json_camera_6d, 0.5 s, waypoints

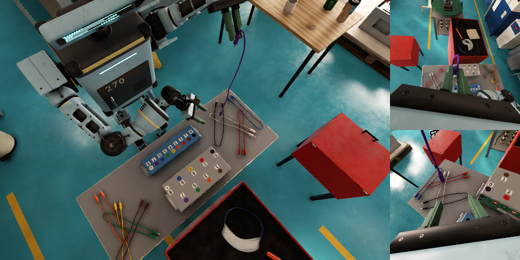R 42 -69 1006, 69 37 62, -13 91 -40, 60. L 115 -270 590, 29 87 41, -91 38 -18, 11. Base. Camera 1149, 2 -39 -92
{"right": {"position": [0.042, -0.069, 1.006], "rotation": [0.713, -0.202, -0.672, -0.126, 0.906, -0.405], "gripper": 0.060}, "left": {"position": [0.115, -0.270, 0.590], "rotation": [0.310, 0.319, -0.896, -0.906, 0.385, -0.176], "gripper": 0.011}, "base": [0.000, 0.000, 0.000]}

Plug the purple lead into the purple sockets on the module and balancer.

{"right": {"position": [0.042, -0.069, 1.006], "rotation": [0.713, -0.202, -0.672, -0.126, 0.906, -0.405], "gripper": 0.060}, "left": {"position": [0.116, -0.270, 0.590], "rotation": [0.310, 0.319, -0.896, -0.906, 0.385, -0.177], "gripper": 0.000}, "base": [0.000, 0.000, 0.000]}
